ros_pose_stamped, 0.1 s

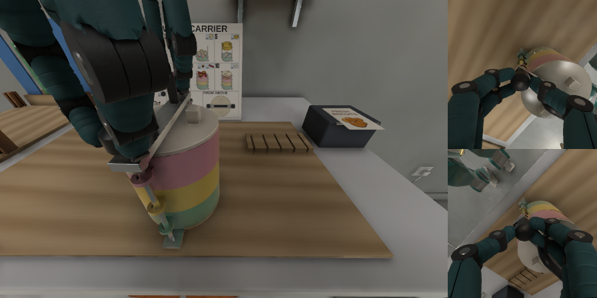R 280 68 187, 0 1 -100, 66 75 1, 16, tips 0 -16 145, 12 16 146, -12 17 146. L 423 64 186, 0 0 -100, -88 -48 0, 16, tips 0 17 145, 12 -17 146, -12 -15 146. Base. Head 0 37. Camera 195 0 233, 80 0 -60, 0 -100 0
right_pose: {position: {x: 0.2799, y: 0.0675, z: 0.1866}, orientation: {x: 0.355, y: 0.935, z: 0.004, w: 0.001}}
right_gripper: {position: 0.0162}
right_thumb: {thumb_x: 0.0000, thumb_y: -0.0165, thumb_z: 0.1445}
right_index: {index_x: 0.0115, index_y: 0.0164, index_z: 0.1460}
right_middle: {middle_x: -0.0115, middle_y: 0.0172, middle_z: 0.1463}
left_pose: {position: {x: 0.4234, y: 0.0635, z: 0.1862}, orientation: {x: -0.861, y: 0.509, z: -0.001, w: 0.000}}
left_gripper: {position: 0.0159}
left_thumb: {thumb_x: 0.0000, thumb_y: 0.0167, thumb_z: 0.1447}
left_index: {index_x: 0.0115, index_y: -0.0172, index_z: 0.1464}
left_middle: {middle_x: -0.0115, middle_y: -0.0154, middle_z: 0.1459}
base: {forward: 0.0000, left: 0.0000, turn_left: 0.000}
head: {pan: -0.001, tilt: 0.649}

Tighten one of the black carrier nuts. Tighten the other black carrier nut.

right_pose: {position: {x: 0.2801, y: 0.0667, z: 0.1865}, orientation: {x: 0.326, y: 0.945, z: 0.002, w: 0.001}}
right_gripper: {position: 0.0176}
right_thumb: {thumb_x: 0.0000, thumb_y: -0.0180, thumb_z: 0.1446}
right_index: {index_x: 0.0115, index_y: 0.0180, index_z: 0.1461}
right_middle: {middle_x: -0.0115, middle_y: 0.0188, middle_z: 0.1463}
left_pose: {position: {x: 0.4240, y: 0.0625, z: 0.1861}, orientation: {x: -0.877, y: 0.480, z: -0.002, w: 0.000}}
left_gripper: {position: 0.0174}
left_thumb: {thumb_x: 0.0000, thumb_y: 0.0182, thumb_z: 0.1447}
left_index: {index_x: 0.0115, index_y: -0.0187, index_z: 0.1464}
left_middle: {middle_x: -0.0115, middle_y: -0.0169, middle_z: 0.1459}
base: {forward: -0.0001, left: 0.0000, turn_left: 0.000}
